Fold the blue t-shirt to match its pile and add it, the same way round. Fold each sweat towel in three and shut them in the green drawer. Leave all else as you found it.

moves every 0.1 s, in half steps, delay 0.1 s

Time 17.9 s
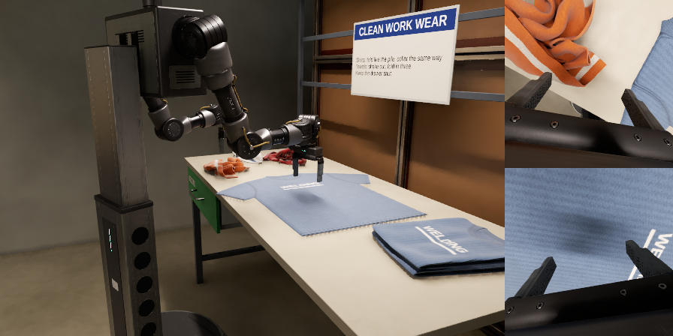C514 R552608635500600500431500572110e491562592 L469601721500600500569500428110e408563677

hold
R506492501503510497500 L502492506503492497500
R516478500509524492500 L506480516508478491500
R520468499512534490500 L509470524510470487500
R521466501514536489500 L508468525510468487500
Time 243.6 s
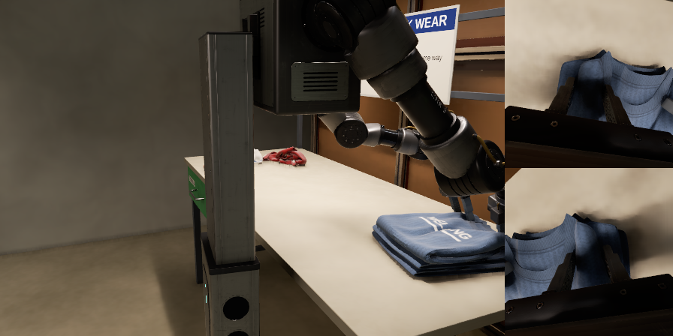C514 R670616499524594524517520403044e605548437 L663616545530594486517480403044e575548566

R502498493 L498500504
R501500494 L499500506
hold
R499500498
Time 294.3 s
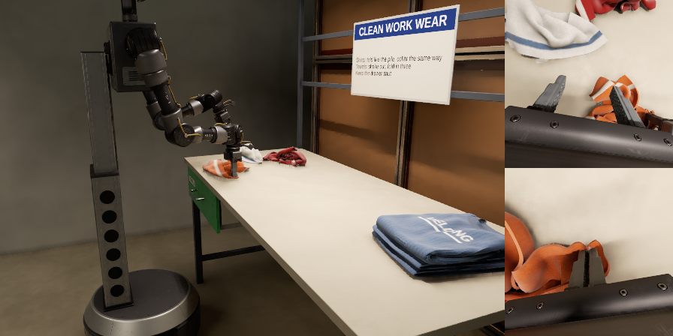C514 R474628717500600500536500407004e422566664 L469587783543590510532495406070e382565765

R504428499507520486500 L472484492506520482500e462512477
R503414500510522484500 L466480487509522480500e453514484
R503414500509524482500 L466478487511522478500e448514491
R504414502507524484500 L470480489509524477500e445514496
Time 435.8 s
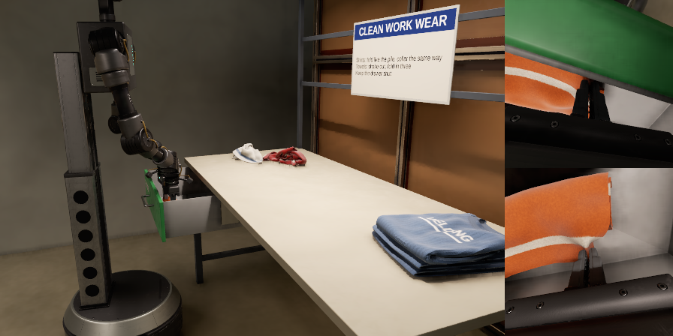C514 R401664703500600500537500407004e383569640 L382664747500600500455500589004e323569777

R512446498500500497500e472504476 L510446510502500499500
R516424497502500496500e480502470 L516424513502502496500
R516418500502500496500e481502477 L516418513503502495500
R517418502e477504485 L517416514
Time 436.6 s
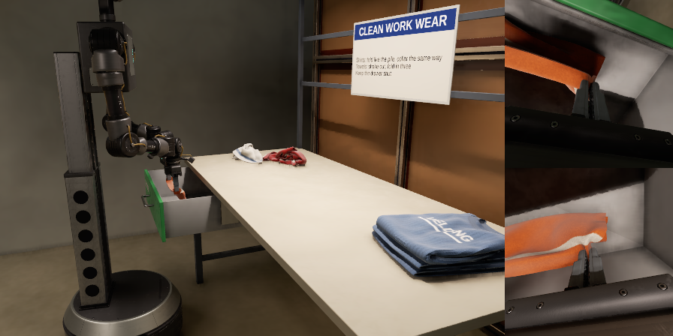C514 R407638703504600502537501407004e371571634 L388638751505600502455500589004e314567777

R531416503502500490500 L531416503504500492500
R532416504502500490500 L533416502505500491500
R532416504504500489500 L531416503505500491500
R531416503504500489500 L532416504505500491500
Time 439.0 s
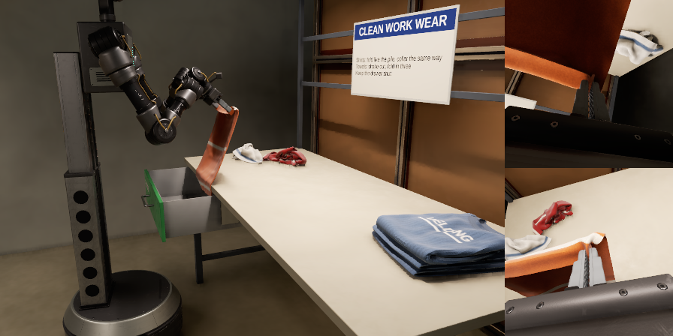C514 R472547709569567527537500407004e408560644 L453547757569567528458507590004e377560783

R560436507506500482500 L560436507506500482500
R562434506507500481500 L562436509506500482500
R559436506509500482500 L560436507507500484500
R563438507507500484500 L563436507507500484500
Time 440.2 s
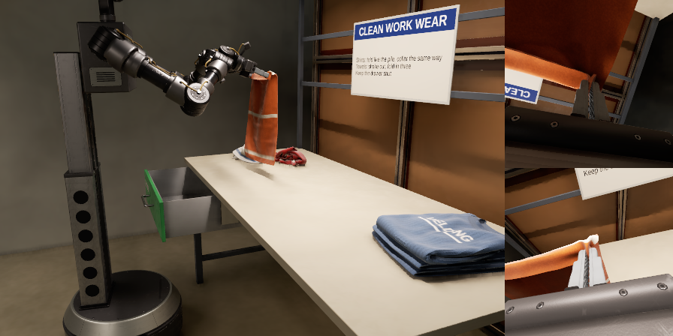C514 R517508717587536534536500407004e444527637 L498507765587536535460508591004e412522799

R526480507 L526480507
R503496503
hold
hold
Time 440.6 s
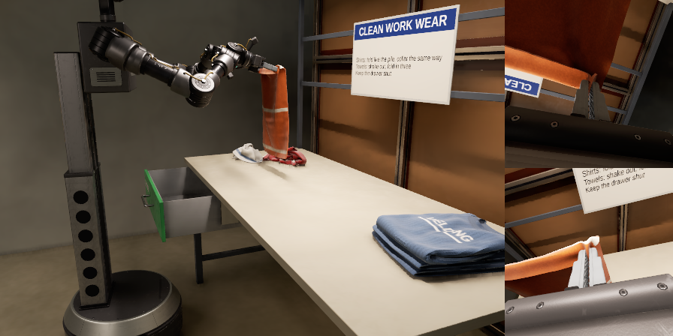C514 R524502718588532534536500407004e448520636 L505502767588532535461509592004e416512803

R499500498
hold
hold
R499500498
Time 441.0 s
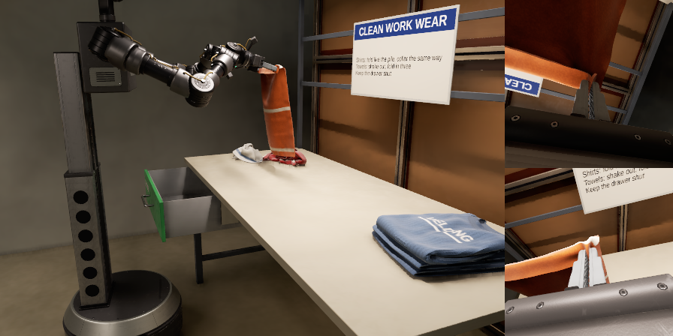C514 R524502718588532534536500407004e448520636 L505502766588532535461509592004e416512803

hold
hold
hold
hold
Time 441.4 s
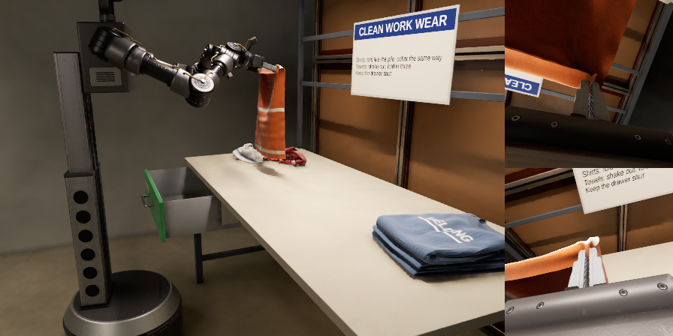C514 R524502718588532534536500407004e448520636 L505502767588532535461509592004e416512803

hold
hold
hold
hold
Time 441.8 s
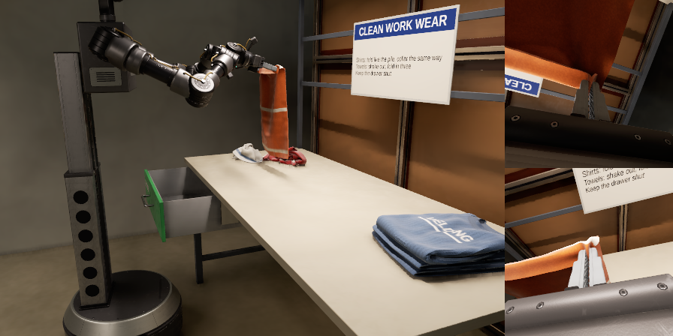C514 R524502718588532534536500407004e448520636 L505502767588532535461509592004e416512803

hold
hold
hold
hold
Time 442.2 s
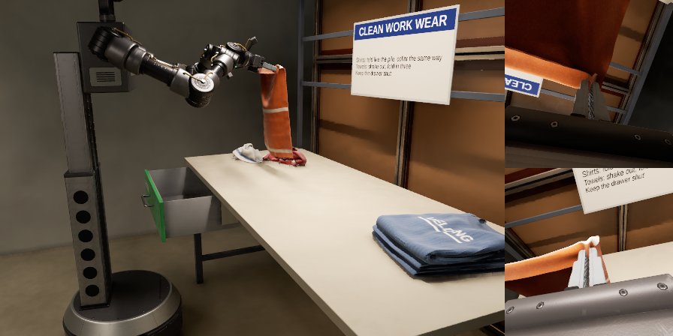C514 R524502718588532534536500407004e448520636 L505502766588532535461509592004e416512803

hold
hold
hold
hold
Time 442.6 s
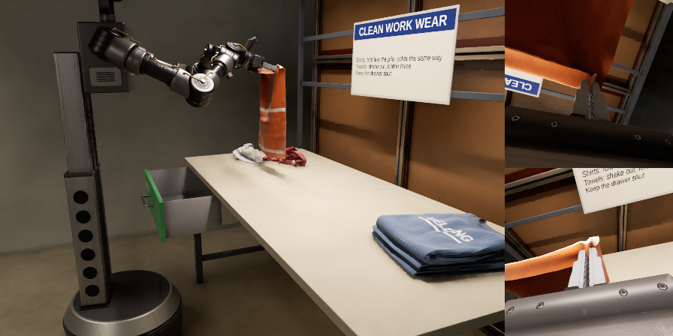C514 R524502718588532534536500407004e448520636 L505502767588532535461509592004e416512803

hold
hold
hold
hold
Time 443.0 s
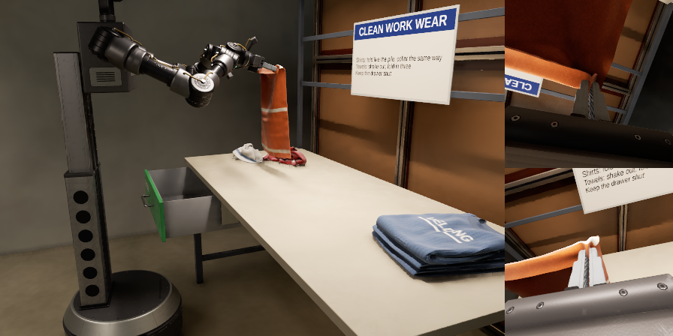C514 R524502718588532534536500407004e448520636 L505502767588532535461509592004e416512803

hold
hold
hold
hold
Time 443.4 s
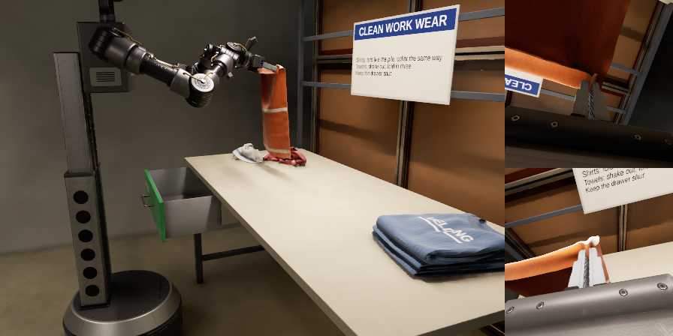C514 R524502718588532534536500407004e448520636 L505502767588532535461509592004e416512803

hold
hold
hold
hold
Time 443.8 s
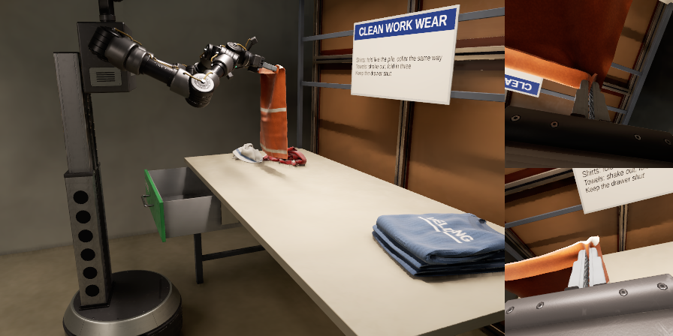C514 R524502718588532534536500407004e448520636 L505502767588532535461509592004e416512803

hold
hold
hold
hold
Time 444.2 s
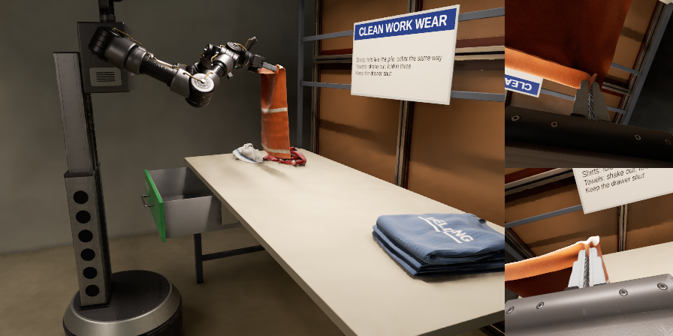C514 R524502718588532534536500407004e448520636 L505502767588532535461509592004e416512803

hold
hold
hold
hold
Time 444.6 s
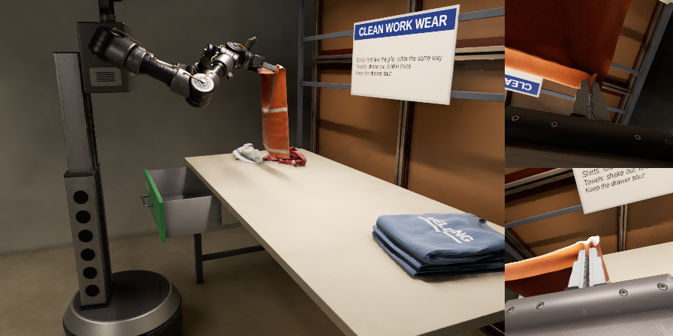C514 R524502718588532534536500407004e448520636 L505502767588532535461509592004e416512803

hold
hold
hold
hold
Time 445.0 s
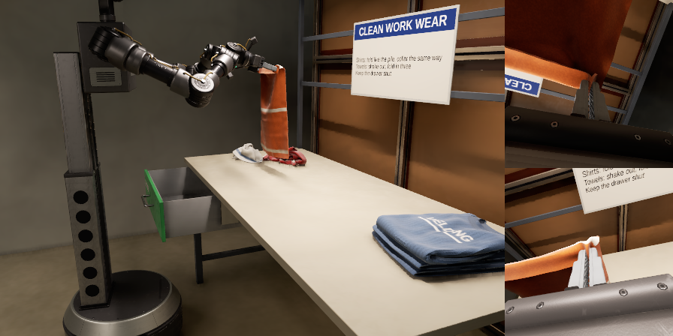C514 R524502718588532534536500407004e448520636 L505502767588532535461509592004e416512803

hold
hold
hold
hold
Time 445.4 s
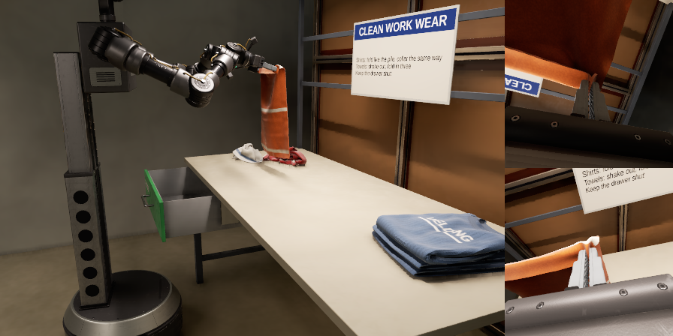C514 R524502718588532534536500407004e448520636 L505502767588532535461509592004e416512803

R504516499500498503500 L503516503498500501500
R509534498498498504500 L507532505498500504500
R512542498498500507500 L509542505498500507500
R510544497498500507500e490516503 L508542504498500507500
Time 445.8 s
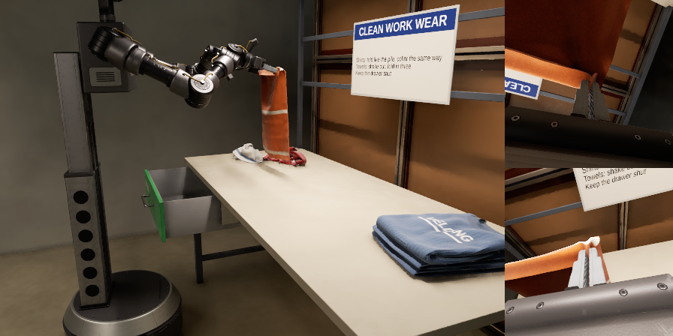C514 R525504718588533535537500407004e448521636 L505504767588533535461509592004e415512804

R499552496496500508500 L497554500496500508500
R486560493495500509500 L485558497495500509500
R471554487495500512500 L471556490495500512500
R463546484495500512500 L462548485496500511500
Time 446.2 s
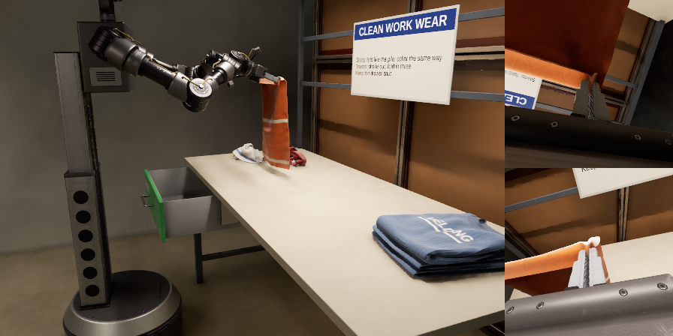C514 R525516717585539534537500407004e445525636 L505516767586539533460509591004e413515804

R459542482496502511500 L458544483496500511500
R459542482496502511500 L459542485496500511500
R458544483495500512500 L457544486496498511500
R458542483495500512500 L457544486496498511500
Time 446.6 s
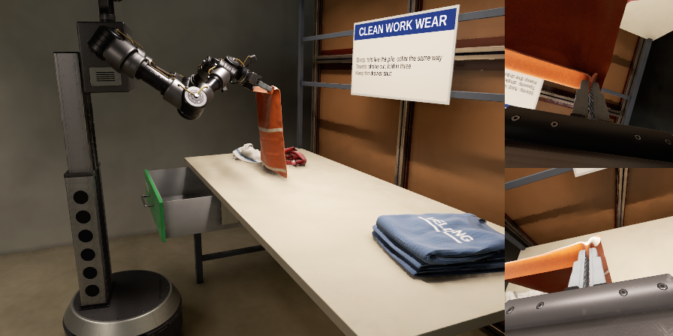C514 R517526714582547533537500407004e440533635 L497526764582548531460509591004e408528798

R460544483495502512500 L459542485496500511500
R462544485496502511500 L460542486496500511500
R463544484496500511500 L460544486496500511500
R462544482495500512500 L460546486497498513500
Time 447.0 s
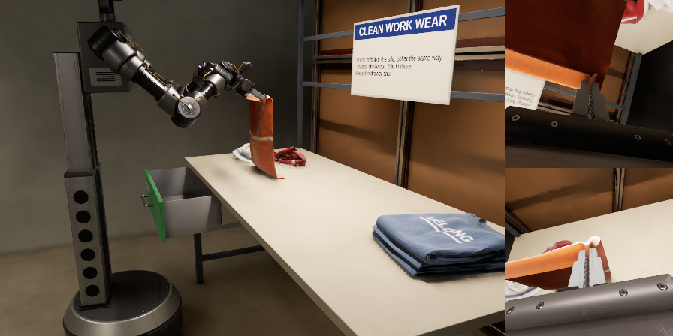C514 R509535711577555531537500407004e433542638 L489535760578555530459508591004e402540791

R460544483495502512500 L462544485497498513500
R460544483495502512500 L462544485496500511500
R462544485495500509500 L460544486495500512500
R462544485496500511500 L460544486495500512500
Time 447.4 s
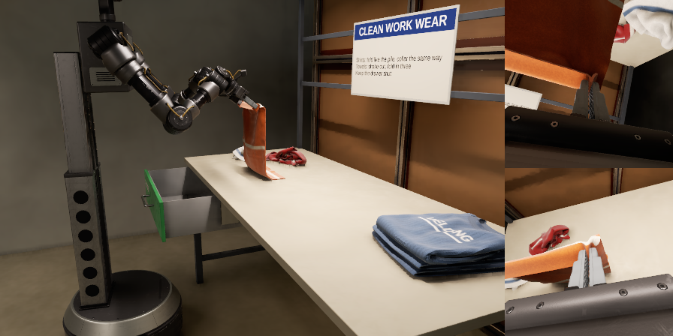C514 R500545707572563529537501407004e423550642 L481544757573562528459507591004e395548785

R462544482495502512500 L460544483496498511500
R460544483495502512500 L460544483496498511500
R462544485493500511500 L460544486496500511500
R462544485495500512500 L460544486496500511500
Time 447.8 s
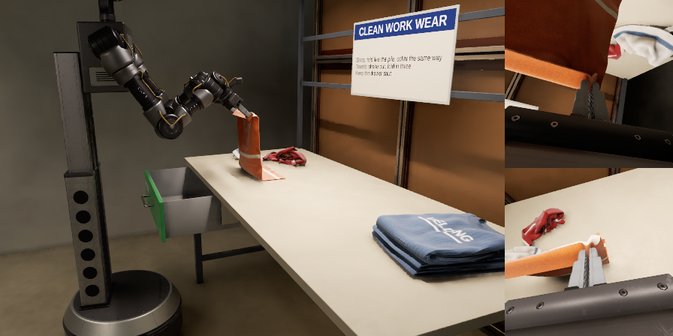C514 R492554704567569527537501407004e413557647 L473554754567569526458507590004e388554780

R459544485495500512500 L460544486496500514500
R460542483495502512500e450522518 L459542485494500515500
R460542483493502514500e451518520 L459542485494500515500
R459540482494502515500e452514524 L459542485496498514500
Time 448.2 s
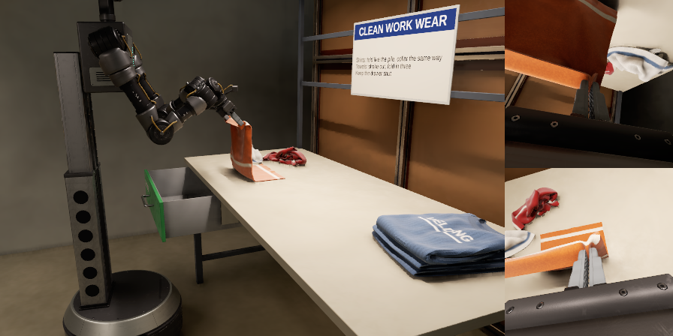C514 R484563701560576525537500407004e403562651 L464563751561576523458507590004e380560775

R459540482493500514500 L459540485496498514500
R459542485493500514500 L459542485496500514500
R460542483493500514500 L459542485494500515500
R460542483494502515500e461510506 L459542485494500515500
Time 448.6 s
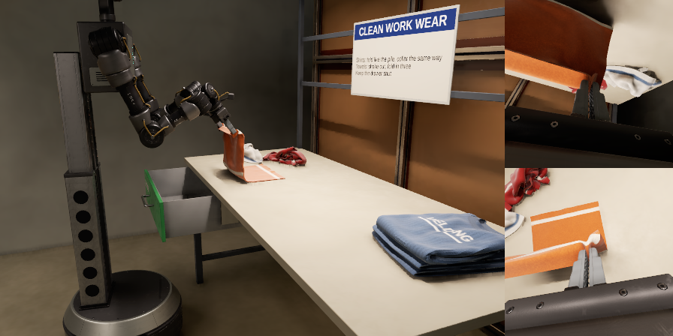C514 R476571698553582522537500407004e393564655 L457571748554582521457506590004e373564770

R459542482494502515500e462512498 L458542483496500514500
R458540483494500515500e465510495 L457540486496500514500
R458540483493500514500e467510491 L459540485494500515500
R459538485495502512500e469510487 L459540485494500515500
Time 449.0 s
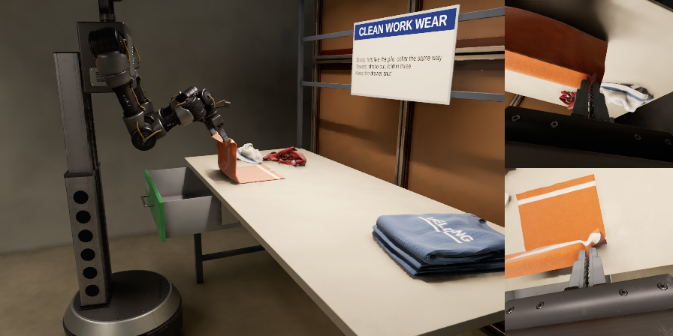C514 R467581694543589518537501407004e385567656 L447581744544588517456505590004e365567765

R458534480495502512500e465510490 L455534483497498513500
R452528480495500512500e460508492 L452526483496498511500
R449524480496500511500e459508488 L449524482496500511500
R449522480496500511500e461506488 L448524481496500511500
